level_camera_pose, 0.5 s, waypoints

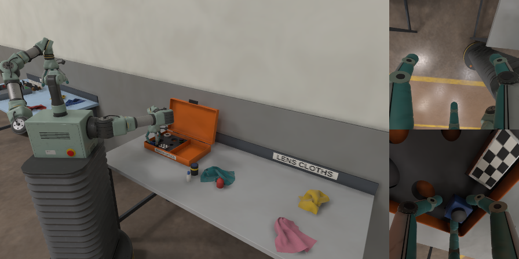R -289 921 1705, -1 100 -3, -59 -3 -81, 54, tips 0 -35 146, 31 17 146, -30 17 146. L -932 471 1711, 0 100 0, 100 0 -1, 142, tips 0 82 147, 71 -41 147, -71 -41 147. Base. Camera 966, 0 43 90, 100 -1 0
R428730676499600497441497419054t500500500i500500500m500500500 L267618678500600500600500499142t500500500i500500500m500500500 B500500500

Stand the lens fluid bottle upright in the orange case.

R428720676499600497441497419054
